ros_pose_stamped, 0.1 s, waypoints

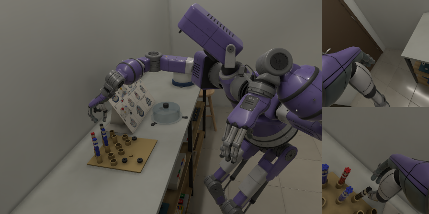R 662 -233 167, 0 0 -100, 92 -40 0, 26, tips 15 26 125, 24 68 125, 7 67 125, -10 40 66. L 330 400 340, 0 0 -100, -92 -39 0, 96, tips 15 12 123, 21 -106 124, 4 -106 125, -13 -107 122. Base. Camera 661 844 731, -25 -86 -45, -95 31 -7
right_pose: {position: {x: 0.6621, y: -0.2333, z: 0.1673}, orientation: {x: -0.835, y: -0.550, z: -0.001, w: 0.001}}
right_gripper: {position: 0.0261}
right_thumb: {thumb_x: 0.0148, thumb_y: 0.0264, thumb_z: 0.1247}
right_index: {index_x: 0.0238, index_y: 0.0676, index_z: 0.1253}
right_middle: {middle_x: 0.0066, middle_y: 0.0674, middle_z: 0.1255}
right_ring: {ring_x: -0.0098, ring_y: 0.0404, ring_z: 0.0661}
left_pose: {position: {x: 0.3302, y: 0.3999, z: 0.3405}, orientation: {x: 0.833, y: -0.553, z: 0.000, w: 0.000}}
left_gripper: {position: 0.0960}
left_thumb: {thumb_x: 0.0151, thumb_y: 0.0120, thumb_z: 0.1231}
left_index: {index_x: 0.0211, index_y: -0.1057, index_z: 0.1242}
left_middle: {middle_x: 0.0040, middle_y: -0.1062, middle_z: 0.1253}
left_ring: {ring_x: -0.0125, ring_y: -0.1069, ring_z: 0.1215}
base: {forward: 0.0000, left: 0.0000, turn_left: 0.000}

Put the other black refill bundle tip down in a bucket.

right_pose: {position: {x: 0.6615, y: -0.2352, z: 0.1393}, orientation: {x: -0.839, y: -0.544, z: 0.000, w: -0.002}}
right_gripper: {position: 0.0267}
right_index: {index_x: 0.0240, index_y: 0.0680, index_z: 0.1253}
right_ring: {ring_x: -0.0099, ring_y: 0.0404, ring_z: 0.0662}
left_pose: {position: {x: 0.3301, y: 0.4001, z: 0.3405}, orientation: {x: 0.832, y: -0.555, z: 0.002, w: 0.001}}
base: {forward: 0.0004, left: 0.0003, turn_left: 0.000}
